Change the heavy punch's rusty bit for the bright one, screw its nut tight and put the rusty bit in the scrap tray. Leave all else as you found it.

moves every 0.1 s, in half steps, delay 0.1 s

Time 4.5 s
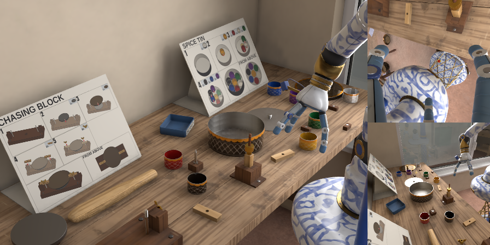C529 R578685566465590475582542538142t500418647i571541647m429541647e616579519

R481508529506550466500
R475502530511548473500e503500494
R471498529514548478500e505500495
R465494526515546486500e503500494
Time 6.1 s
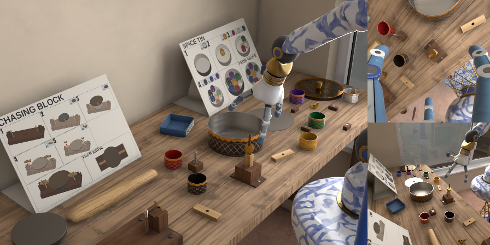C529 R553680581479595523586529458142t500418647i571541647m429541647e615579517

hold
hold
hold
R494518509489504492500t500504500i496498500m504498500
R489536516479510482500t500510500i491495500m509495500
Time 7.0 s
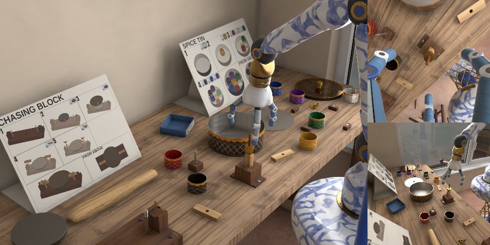C529 R550690585497600503584504446118t500433647i558533647m442533647e600583535

R495536505493502495500t500505500i491495500m509495500
R500534502t500506500i491495500m509495500
R502534502t500507500i491494500m509494500
R500534500t500508500i491494500m509494500
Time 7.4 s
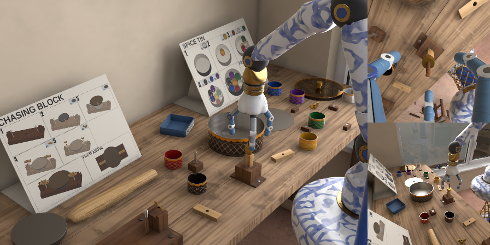C529 R549697586500600500584500446099t500439647i548528647m452528647e596585539

R500536500t500508500i490494500m510494500
R500532500t500508500i490494500m510494500
R500518500t500508500i489494500m511494500
Rt500508500i489494500m511494500
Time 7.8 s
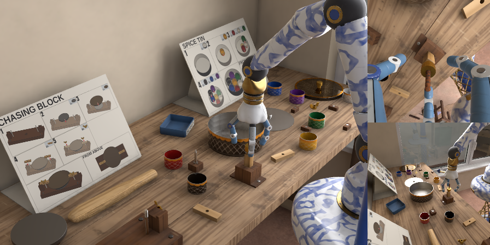C529 R549704586499600500584500446072t500450647i535520647m465520647e593588543

Rt500511500i490494500m510494500
Rt500512500i495497500m505497500
Rt500513500i496498500m504498500
Rt500503499i497499499m503499499
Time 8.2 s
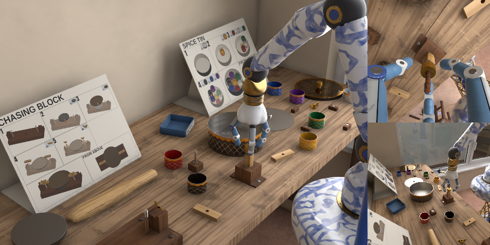C529 R549704586499600500584501446049t500464647i527515647m473515647e593587543

Rt500510497i485492495m515492495
R500502500t500505500i495497500m505497500
R500504500500500498500t500510501i494496501m506496501
R500506500500498498500t500509501i499499502m501499502
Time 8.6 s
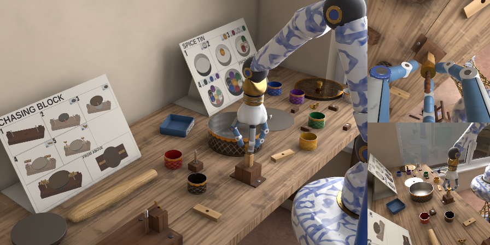C529 R549705586500600500584500446032t500472646i519511646m481511646e592588543

R498506500t500511500i497498500m503498500
R498504500500498500500t500503499i495497498m505497498
R500500500500498500500t500508496i486492494m513493494
R500500500500498500500t500513493i479488488m520489489
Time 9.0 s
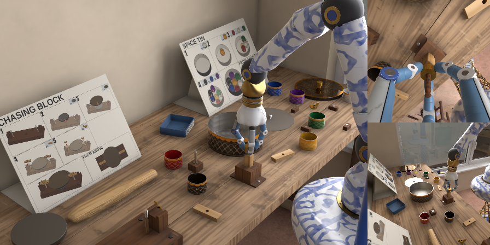C529 R549705586500600500585500447023t500479646i516509646m484509646e592588544

R500500500500498500500t500515493i479488488m521488488
R500500500500496500500t500515493
Ri479488487m520489488
R500498500500488500500
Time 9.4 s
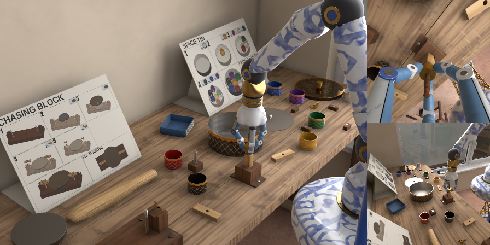C529 R549705586500600500586500449020t500480646i515508646m485508646e592588544

R500498500500472500500
R500500500500460500500
R500500500500456500500
R500498500500456500500
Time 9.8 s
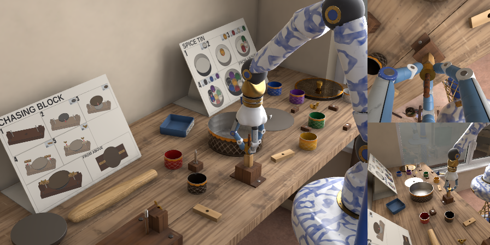C529 R549705586500600500596500473020t500480646i515508646m485507646e593588544

R500500498500458500500
R500500498500456500500
R500498500500456500500
R500500500500440500500
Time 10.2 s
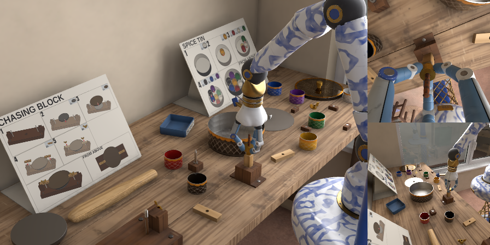C529 R549705586500600500600500501020t500480646i515508646m485507646e593588545

R498500498500414500500
R500498498500394500500t500516492i479487486m522489487
R500500498500386500500t500517491i478486485m523489486
R500500498500384498500
